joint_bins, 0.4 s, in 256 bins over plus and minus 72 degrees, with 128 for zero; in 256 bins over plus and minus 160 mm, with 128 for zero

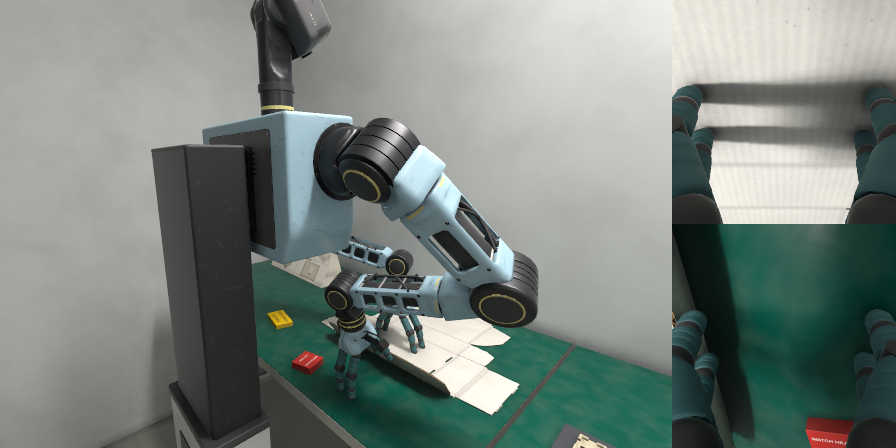R joints 40 32 -112 124 12 -86 -73, 211 -67 858, 28 1 -96, -96 -1 -28, 112, tips 19 -64 132, 19 66 131, -19 66 131, -19 -63 132. L joints 45 10 -82 72 48 -76 -25, 416 3 834, 1 0 -100, -1 100 0, 112, tips 19 66 131, 19 -66 131, -19 -66 131, -19 66 131. Torso joints 844. Base. Camera -298 -567 1337, 64 75 -19, 76 -65 -2

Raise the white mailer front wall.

135 130 135 125 137 134 121 255 128 126 127 128 128 128 128 128 128 128 125 127 128 128 128 128 128 128 128 232 128 128 128 128 128 128 128 128 128 128 128 128 128 128 128 128
